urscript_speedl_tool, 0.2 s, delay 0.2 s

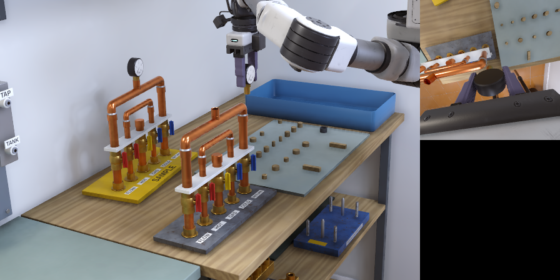R 73 450 1647, 0 100 0, 51 0 86, 49. Base. Camera 756, -1 34 94, 100 4 0

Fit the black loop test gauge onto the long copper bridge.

speedl(in_tool([0.000, -0.219, -0.077, 0.00, 0.00, 0.00]), a=5)
rq_move(164)
set_base([0.000, 0.000, 0.00])
